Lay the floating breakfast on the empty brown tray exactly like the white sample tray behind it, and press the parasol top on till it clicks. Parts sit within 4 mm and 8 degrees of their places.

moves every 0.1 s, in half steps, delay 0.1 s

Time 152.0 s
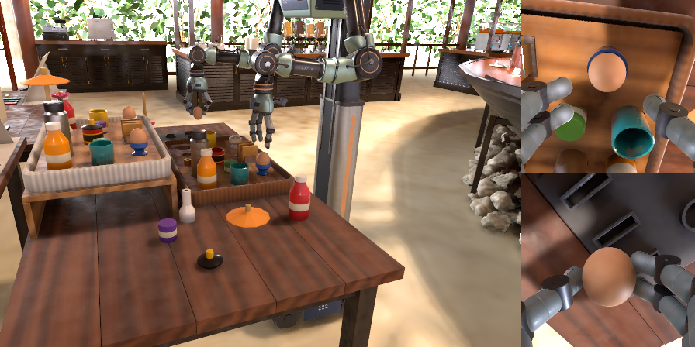C521 R436593663500600499402500519035t500474646i512525647m488526647e512534689 L503587542501600500541499409056t500537646i512464647m488464647e581530560

B485550443
B484556436
B482562429
B481566423
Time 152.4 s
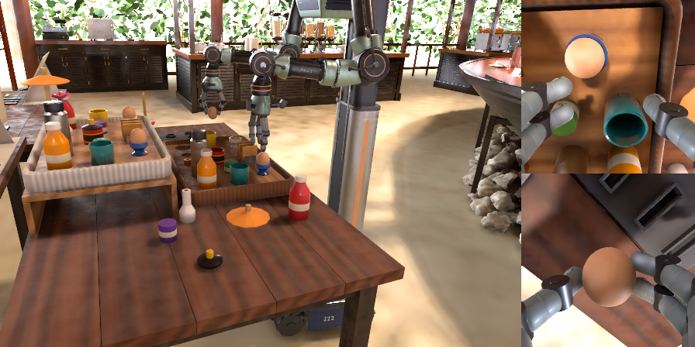C521 R453593665500600499406500534035t500474646i512525647m488526647e531534679 L501587534500600500526500404056t500537646i512464647m488464647e580530541

B481569421
B480571419
B480571419
B480572418
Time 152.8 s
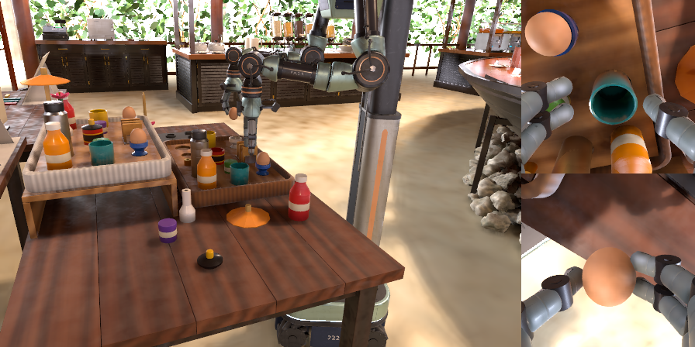C521 R473593664500600499414500551035t500474646i512525647m488526647e556534660 L495587527500600500507500400056t500537646i512464647m488464647e573531515

B481570420
B482565425
B482563427
B484557435
